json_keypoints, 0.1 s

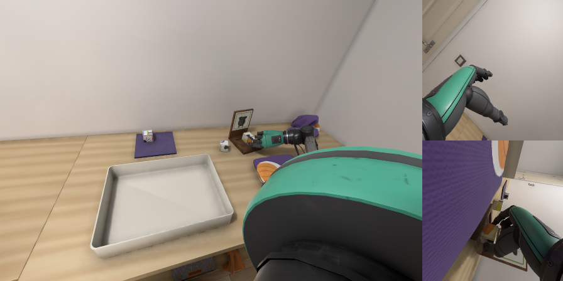R 352 -713 838, 78 -29 -56, 35 94 0, 28, tips 14 18 124, 15 76 125, 6 45 62, -10 43 56, -22 42 51. L 555 212 1337, 27 -96 3, -94 -28 -19, 96, tips 15 12 123, 21 -106 124, 4 -106 125, -13 -107 122, -28 -104 102. Base. Head -48 31. Camera 127 -68 1287, 49 -64 -59, -74 -66 11
{"right": {"points": [259.1, -677.7, 904.5, 344.0, -735.0, 837.6, 360.9, -690.3, 837.9], "thumb": [14.4, 17.7, 124.5], "index": [15.0, 75.7, 125.3], "middle": [6.1, 45.4, 62.5], "ring": [-9.8, 42.6, 55.6], "little": [-22.0, 41.6, 50.5]}, "left": {"points": [521.8, 327.6, 1333.5, 500.1, 196.3, 1326.3, 609.4, 228.2, 1348.0], "thumb": [15.1, 12.0, 123.1], "index": [21.1, -105.6, 124.2], "middle": [4.0, -106.2, 125.3], "ring": [-12.6, -106.9, 121.5], "little": [-28.1, -104.4, 102.2]}, "base": [0.0, 0.0, 0.000], "head": [-0.843, 0.535]}

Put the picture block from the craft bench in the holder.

{"right": {"points": [258.5, -677.0, 907.7, 343.3, -734.7, 840.8, 360.5, -689.3, 841.0], "thumb": [14.5, 16.5, 124.5], "index": [15.0, 76.6, 125.4], "middle": [6.1, 43.3, 69.7], "ring": [-9.8, 41.0, 60.8], "little": [-21.5, 40.0, 55.2]}, "left": {"points": [521.6, 327.7, 1333.5, 499.9, 196.4, 1326.4, 609.3, 228.4, 1348.1]}, "base": [-0.1, 0.3, 0.000]}
